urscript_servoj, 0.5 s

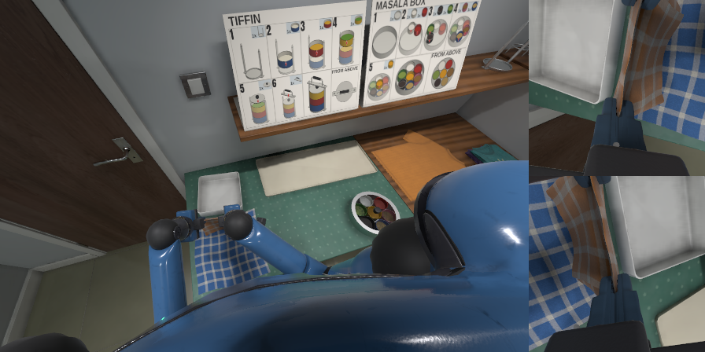R joints -47 -5 127 -16 -94 -43, 391 28 163, 50 13 -86, 87 -13 48, 4. L joints -8 -16 136 9 -92 -90, 406 135 163, 44 -21 -87, -87 13 -47, 3. Torso joints 702. Base. Camera 98 -20 836, 53 -16 -83, -28 -96 0
servoj([-0.8192, -0.0952, 2.2113, -0.2748, -1.6430, -0.7425]) # right
rq_move(245) # right
servoj([-0.1437, -0.2728, 2.3804, 0.1494, -1.6138, -1.5699]) # left
rq_move(246) # left
set_torso([0.702])
set_base([0.000, 0.000, 0.0000])

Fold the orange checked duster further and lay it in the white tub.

servoj([-0.8196, -0.0860, 2.2244, -0.2764, -1.6658, -0.7485]) # right
rq_move(236) # right
servoj([-0.1447, -0.2645, 2.3956, 0.1484, -1.6358, -1.5655]) # left
rq_move(252) # left
set_torso([0.687])
set_base([0.000, 0.000, -0.0001])
